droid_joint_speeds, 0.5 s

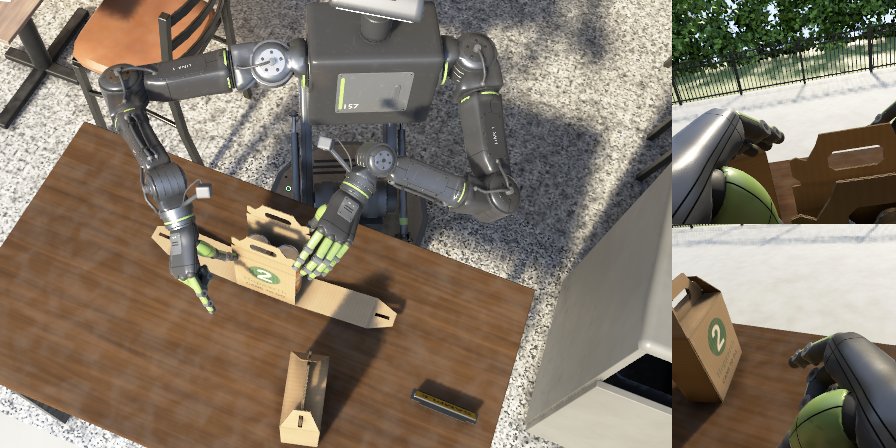R joints 57 84 -45 111 83 -46 65, 513 -335 176, 30 63 -72, 92 -38 5, 72, tips 15 -13 122, 16 106 124, 6 43 74, -10 40 66, -22 40 59. L joints 76 6 -64 110 -156 75 -95, 470 -174 227, 30 -61 -74, -87 15 -47, 96, tips 15 12 123, 21 -104 125, 4 -106 125, -13 -107 122, -28 -104 102. Torso joints 271. Base. Camera 1039 -216 1511, -43 8 -90, 7 100 5

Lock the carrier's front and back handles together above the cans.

[0.00, 0.00, 0.00, 0.00, 0.00, 0.00, 0.00, 0.21, 0.000, 0.000, 0.000, 0.000, 0.000, 0.000, 0.000, 0.000, 0.000, 0.000, 0.000, 0.000, 0.000, 0.000, 0.000, 0.51, -0.21, -0.12, -0.56, 0.87, 0.11, -0.36, 0.04, -0.001, -0.018, 0.003, 0.001, 0.014, 0.003, 0.000, 0.011, 0.000, 0.000, 0.012, 0.000, 0.000, 0.008, 0.004, -0.001, 0.000, 0.000, 0.000]
